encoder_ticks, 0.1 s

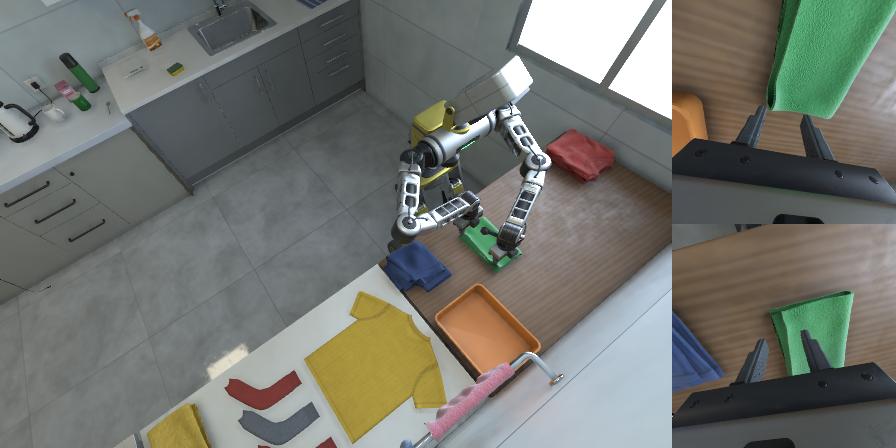R joints 95 48 -108 137 -104 70 -89, 307 -122 93, 10 13 -99, -1 99 13, 46. L joints 86 -16 -96 50 84 -89 67, 476 -109 92, 7 13 -99, -1 99 13, 49. Torso joints 376. Base. Camera 662 -808 1345, -49 17 -86, 54 83 -14
3134,2589,815,3604,867,2847,1033,46,3031,1861,952,2615,3007,1037,2815,49,376,0,0,2048

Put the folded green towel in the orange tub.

3139,2586,820,3604,877,2853,1032,46,3035,1863,956,2618,3009,1033,2816,49,376,0,0,2048
